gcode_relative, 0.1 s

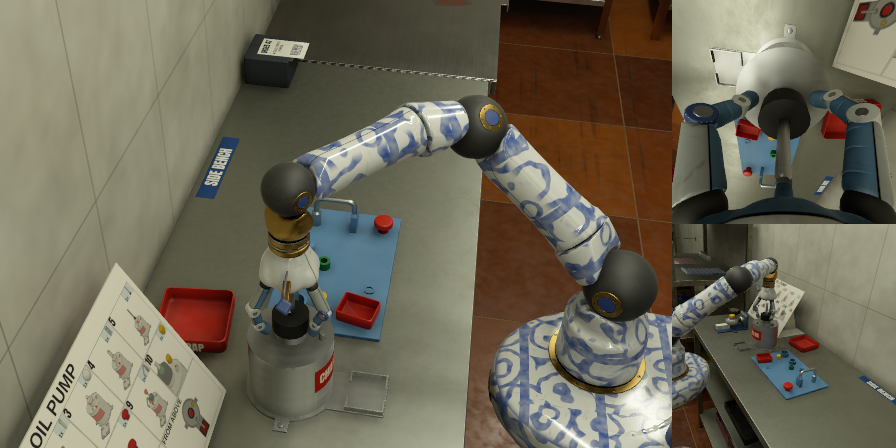R 559 124 165, -1 0 -100, 91 -40 0, 64, tips 0 -40 147, 35 20 146, -35 20 146. Base. Camera 374 1039 1159, 10 -75 -65, -99 -15 2

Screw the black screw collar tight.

G91 G1 X-0.1 Y-0.7 Z0.0 A0.0 B0.0 C11.6 S64.3
